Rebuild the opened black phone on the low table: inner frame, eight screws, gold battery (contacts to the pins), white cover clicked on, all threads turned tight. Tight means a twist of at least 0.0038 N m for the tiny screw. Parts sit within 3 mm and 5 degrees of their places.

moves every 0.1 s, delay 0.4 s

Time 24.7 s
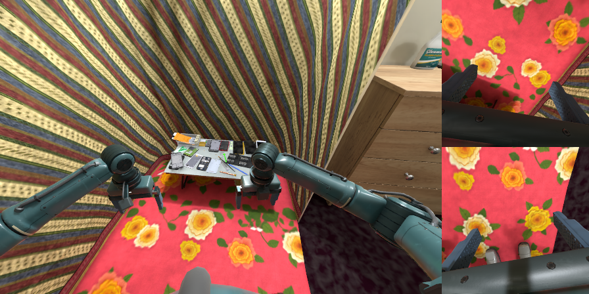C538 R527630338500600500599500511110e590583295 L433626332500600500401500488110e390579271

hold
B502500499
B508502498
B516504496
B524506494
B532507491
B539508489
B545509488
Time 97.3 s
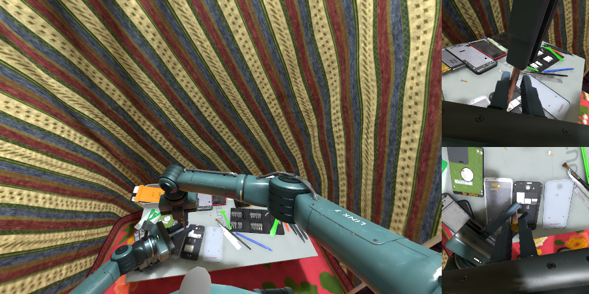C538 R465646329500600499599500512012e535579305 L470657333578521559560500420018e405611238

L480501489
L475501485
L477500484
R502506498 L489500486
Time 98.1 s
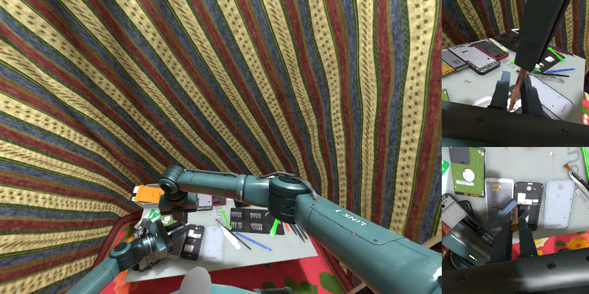C538 R464646329499600500599501512012e535579305 L466657333579521558559500420017e404611237

R501506499500500500500 L524500516e515504518
L512500514e511502515
L499501511e503499511
L486501501
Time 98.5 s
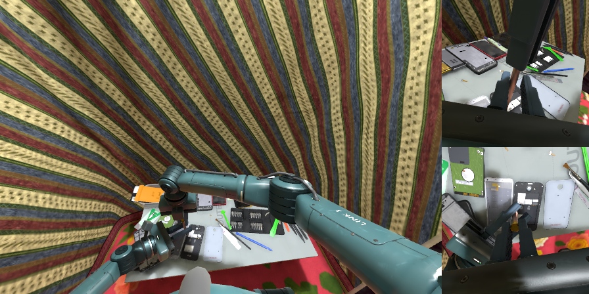C538 R465646329500600500599500512012e536579305 L470657333578521559560500420018e405611238

L480500489
L475501484
L475501483
L477500483
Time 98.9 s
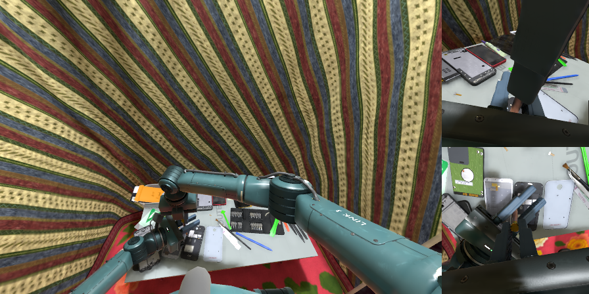C538 R465646329500600500599500512012e535579305 L475657339578521558560500420017e409612244

L478500483
L479501486
L481501490
L488500495
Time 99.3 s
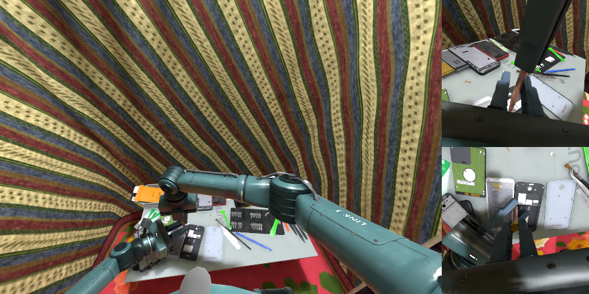C538 R464646329499600500599501512012e536579305 L466657333579521558560500420017e404611237

hold
hold
hold
R501502499
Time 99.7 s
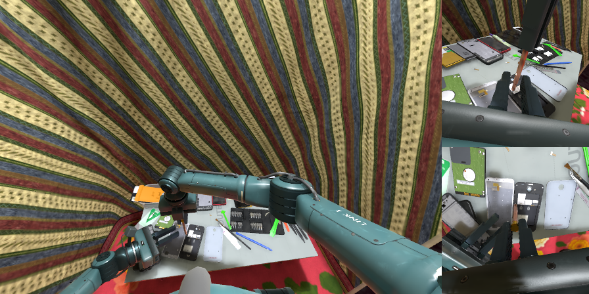C538 R464646329499600500599501512012e536579305 L457657327578521558560500420017e399609231

R500498499
R500494499
R500492500
R500493500
R501494500
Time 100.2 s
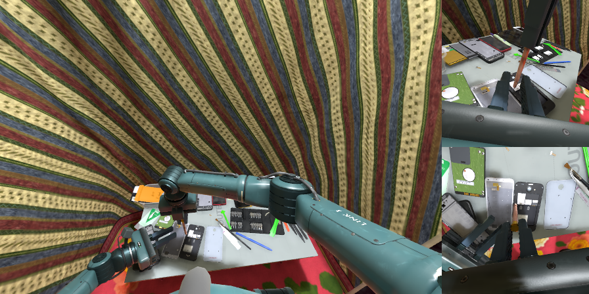C538 R464646329499600500599501512012e536579305 L456657327579521558560500420017e399608231

R508496497
R517499493
R524501490
R528502489e531502504
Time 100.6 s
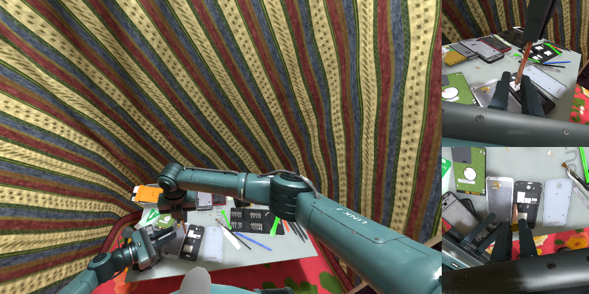C538 R464643329500600500599500512012e536578305 L456657326579521558560500420017e399608231

R530503488
R530502488
R529502487
R529503488
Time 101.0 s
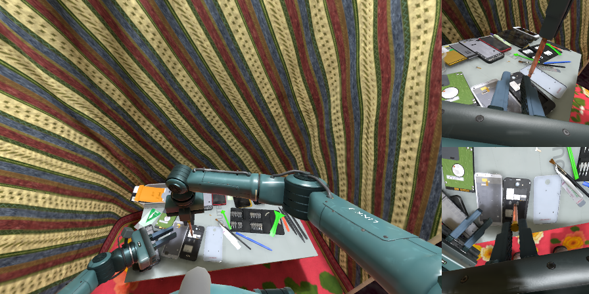C538 R473643326500600500599500512012e544579307 L456657326579521558560500420017e399608231

R529503489
R527503489
R518505492
R509507496
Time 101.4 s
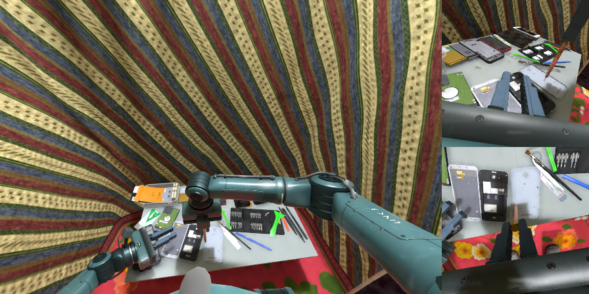C538 R486644320500600500599500512012e558581307 L456657326579521558560500420017e399608231

R503504499
hold
hold
R501501501 L507500494500505500500
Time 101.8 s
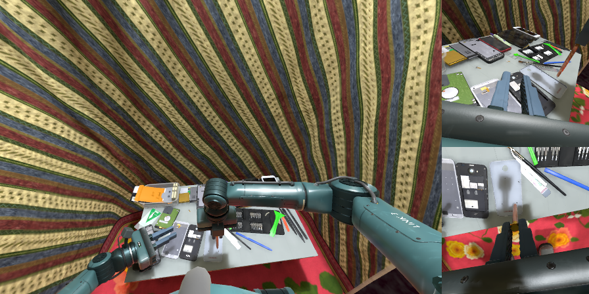C538 R495646316500600499599500512012e570582304 L456657326579521558560500420017e399608231

R501502502 L515501487500510500500
R501504501 L517501485500511500500
R500504500 L517501485500511500500
R500502499 L516501486500512500500
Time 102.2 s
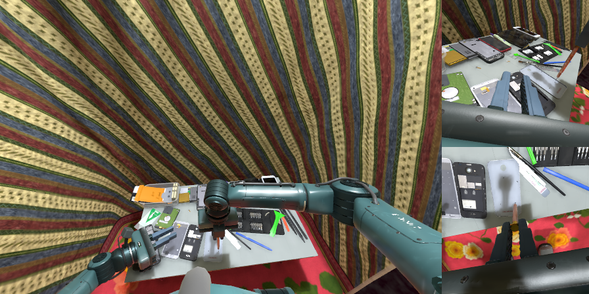C538 R496646316500600499599500512012e570582304 L456657326579521558559500419017e399608231

R500500498 L515501486500511500500
R500500498 L510500491500507500500
R500500498
R500499499 L500500500
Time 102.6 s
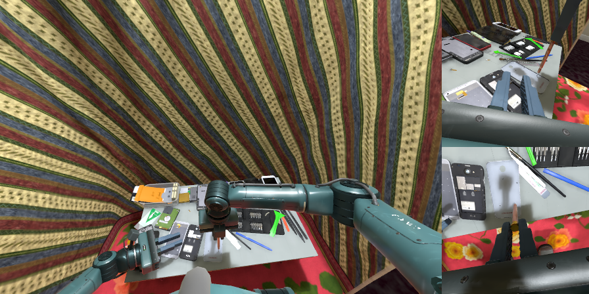C538 R496648316500600499599500512012e570583304 L464657320588521543544500410017e399608233

R500497499
R500494500
R498492500
R489492501e490495505
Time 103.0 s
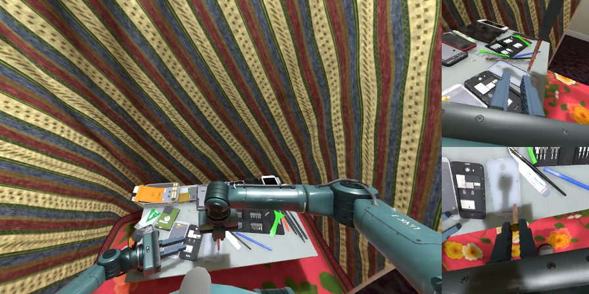C538 R496648316500600499599500512012e570583304 L467658317591521536536500407017e399608235

R479494502e480496506
R471496503
R466498503
R467499503
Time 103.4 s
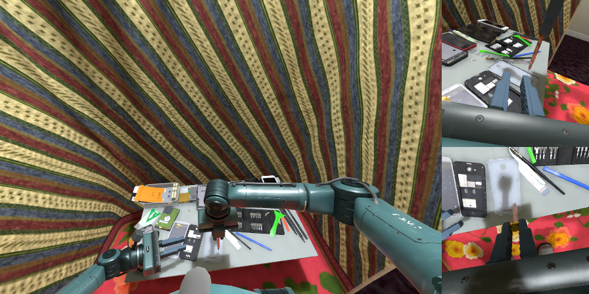C538 R495645315500600499599500512012e570582304 L467658317591521536536500407017e399608235

R473500503
R485502502
R495504500
hold
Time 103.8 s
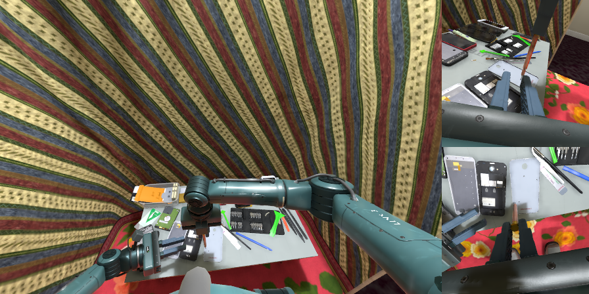C538 R482644317500600499599500512012e559581306 L467658317591521536536500407017e399608235

R501501500
hold
hold
R501501500
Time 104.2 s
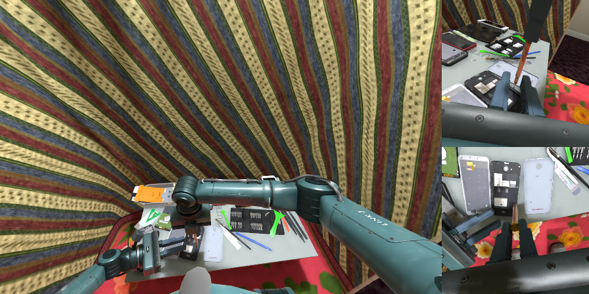C538 R477645317500600500599500512012e551582306 L467658317591521536536500407017e399608235

R502502499
R501503499
hold
R500502500
hold
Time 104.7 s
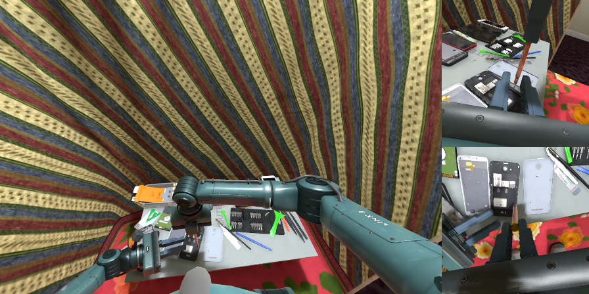C538 R477645317500600500599500512012e551582306 L467658317591521536536500407017e399608235

R500501500
hold
hold
R501502499 L510499500e500500502
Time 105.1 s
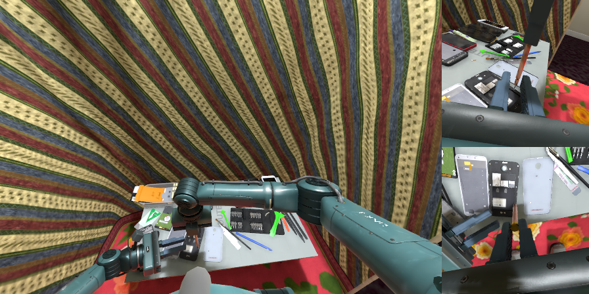C538 R477646317500600500599500512012e552583306 L467658317591521536536500407017e399608235

R501504499 L519498500e503502503
R501505499 L520498502e506504504
R501506499 L518499503e507504504
L516500502e506503504
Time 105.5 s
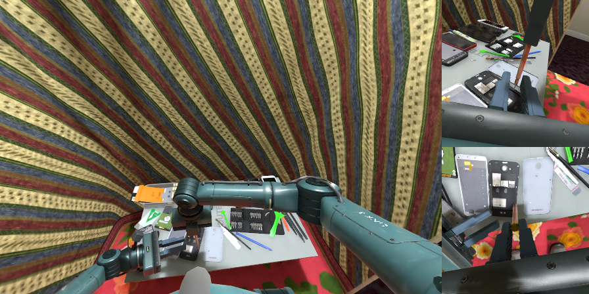C538 R477646317500600500599500512012e552583306 L468658317591521536537500407017e399608235

L514500502
L518500504
L524500507
L527500509
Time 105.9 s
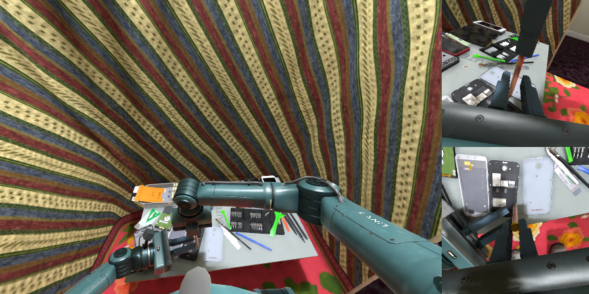C538 R477646317500600500599500512012e552583306 L476657318591521536536500407017e401609237

L525500509
R502506499 L513501510
L500501510
L486500504
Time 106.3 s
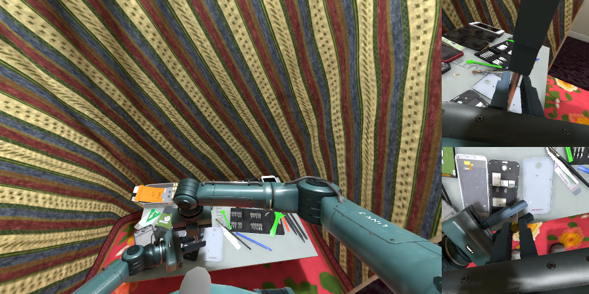C538 R477646317500600500599500512012e552583306 L485657320591521536537500407017e405611240

L477500495
R501506499 L471500492
L472500491
R502506498 L484500489
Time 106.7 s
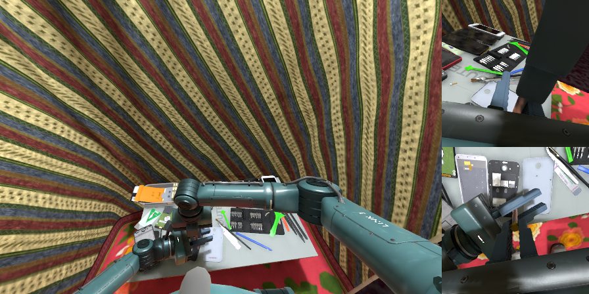C538 R477646317500600500599500512012e552583306 L489657324591521535536500407018e410612244

L498500489
L513500496e502501500
L523500505e509503510
L528500509
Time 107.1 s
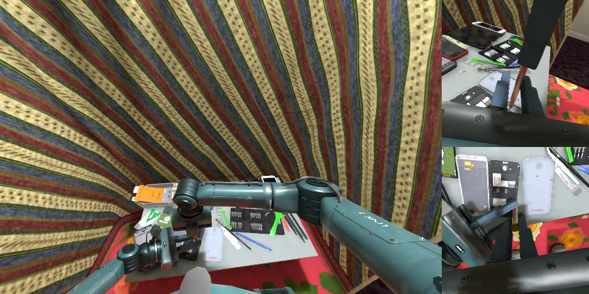C538 R477646317499600500599501512012e552583306 L479657320591521536536500407017e404610240

L526500509
L514500511
R501506500 L501501512
L486501505
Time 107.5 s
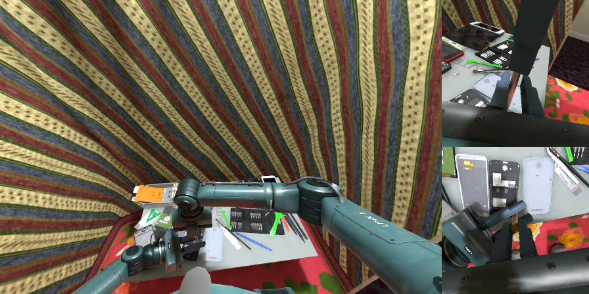C538 R477646317500600500599500512012e552583305 L485657320591521536537500407018e405611239

L477500495
L471500492
L472500491
L484500490
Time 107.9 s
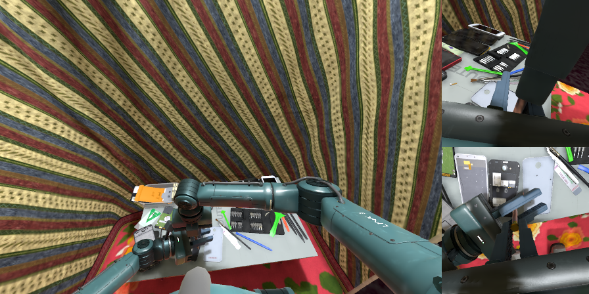C538 R477646317499600500599501512012e552583305 L489657324591521535536500407018e409612244

R502506498 L499500489
L514501495
L522501505
L527500509e513504513
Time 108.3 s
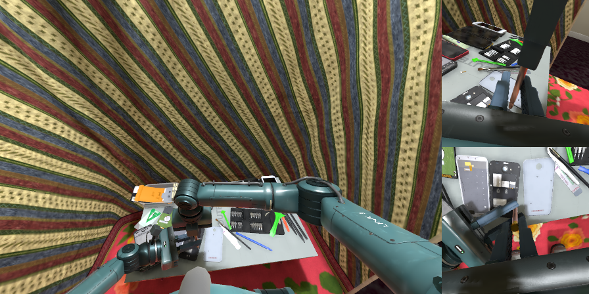C538 R477646317499600500599501512012e552583305 L479657320591521536537500407017e404610240

L526500509e513504514
L515500510e510502512
L501500511e505500510
L486500505e495497501
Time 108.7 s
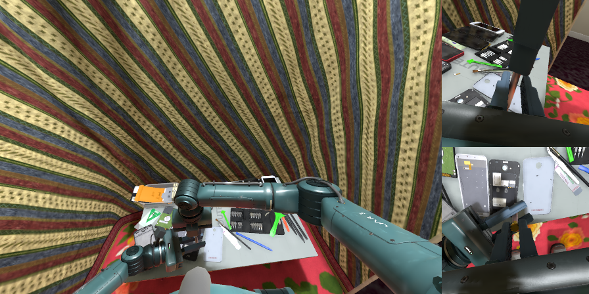C538 R477646317499600500599501512012e552583305 L485657320591521536537500407018e405611239

L477501495e488496492
L471501492e484495488
L471500490e484494487
L472500490e485494487
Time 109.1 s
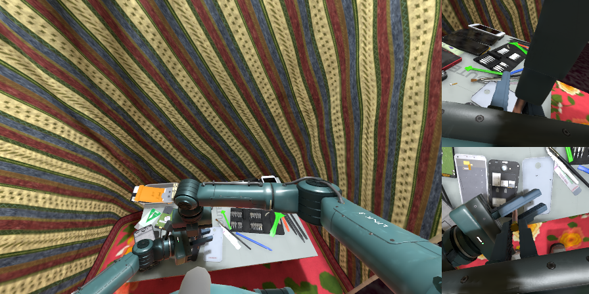C538 R477646317500600500599500512012e552583305 L489657324591521535536500407018e409612244

L474501490e486494488
L475501492e488495491
L478500495e491495493
R502506499 L487500498e495497497
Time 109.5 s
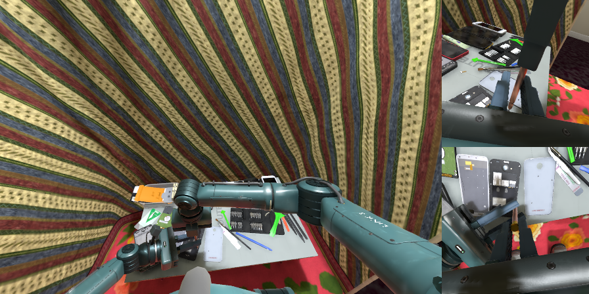C538 R477646317499600500599501512012e552583305 L478657320591521536536500407017e404610240

Le499499499
L499501500
hold
R502505499
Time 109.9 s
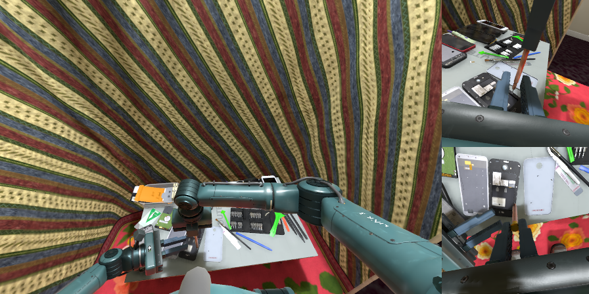C538 R477646317499600500599501512012e552583305 L468657317591521536537500407017e398607236

R501501499
R500497499
R500493500
R499491501
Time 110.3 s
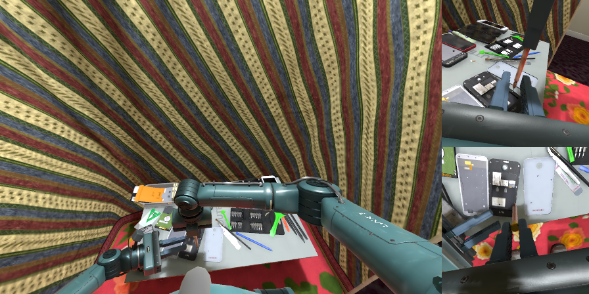C538 R477646317499600500599501512012e552583305 L468657317591521536536500407017e398607236

R501493501
R503495502
R513498507
R523501512e520495503
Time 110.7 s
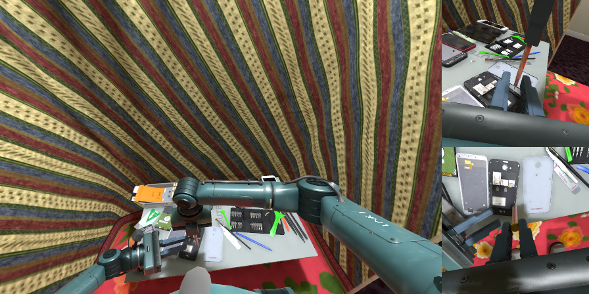C538 R477644317500600500599500512012e552583306 L468657317591521536536500407017e398607236

R528503516e524495502
R530503517499500499500e525496500
R531504517e524496499
R528504516
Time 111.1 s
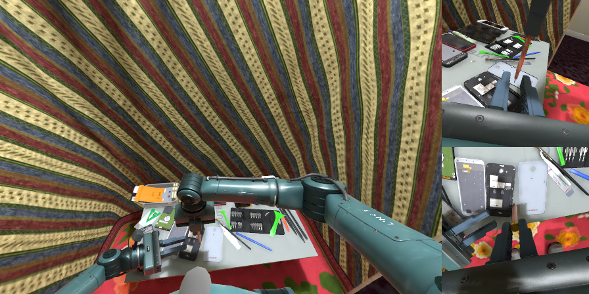C538 R481643319500600500599500512012e554582306 L468657317591521536536500407017e398607236

R520506511
R511508506
hold
R501501501
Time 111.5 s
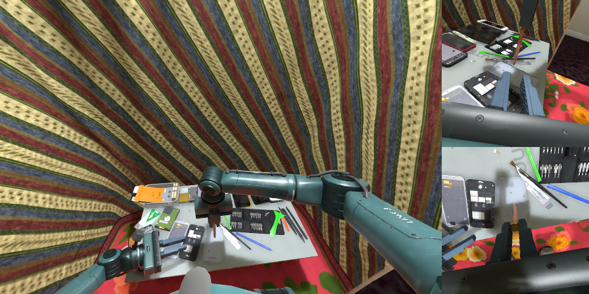C538 R494644326500600499599500512012e565580307 L468657317591521536536500407017e398607236

R500500500
hold
L499500500
R501501498 L491500502500498500500
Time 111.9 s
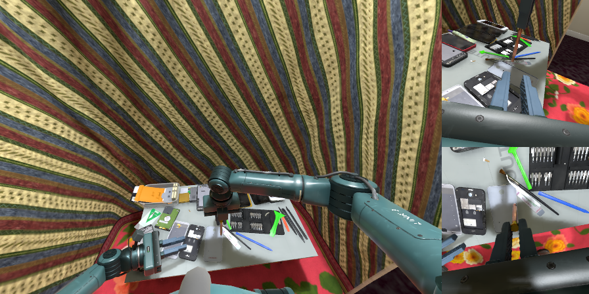C537 R499644331501600499599500513012e570577309 L469655319591521536537500407017e400605237

R502502496 L481501503500496500500
R502503497 L477502503500496500500
R501504499 L478501504500497500500
R500502500 L478500505500497500500
R498500501 L479501504500496500500
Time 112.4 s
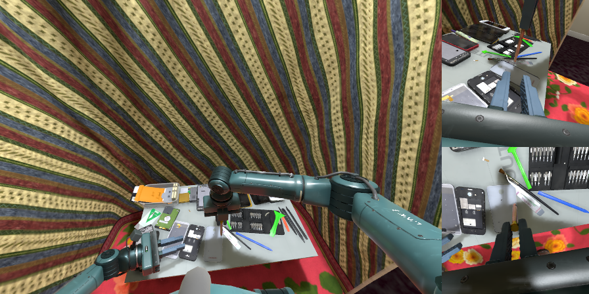C537 R500645331501600499599500513012e570577309 L466655320590521538539500408017e399605237

L487501502
R499499501
R499499501
R499498501
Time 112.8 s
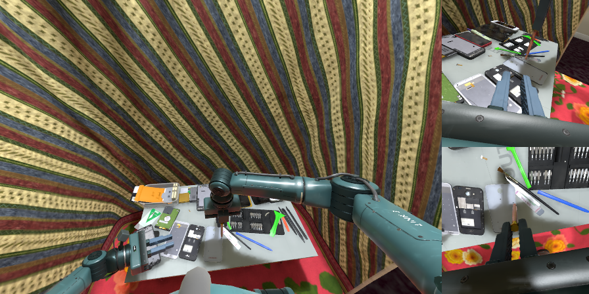C537 R500646330501600499599500513012e571578308 L456655321588521543544500410017e397603235

R499495500
R498492499
R490492498 L500500500
R479494496
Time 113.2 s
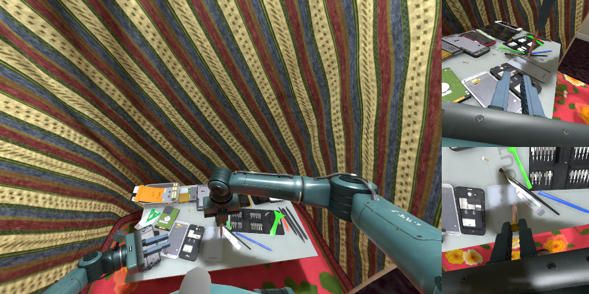C537 R499645331501600499599499513012e570578309 L454655322587521544545500411017e397603235

R469497494
R464498493
R462499492e465499502
R462499492
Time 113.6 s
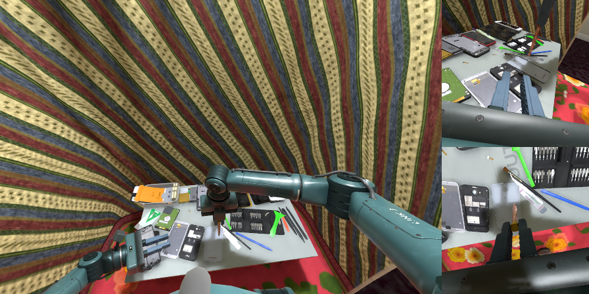C537 R496642330501600498599500513012e569577309 L454655322587521544545500411017e397603235

R462499492
R463499492
R467500493
R474501495
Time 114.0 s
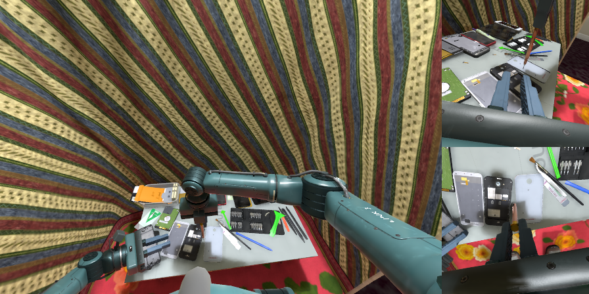C538 R480644324501600499599499512012e554580307 L453658319588521544545500410017e395606233

R486503497
R495504499500500500500
hold
R500501500
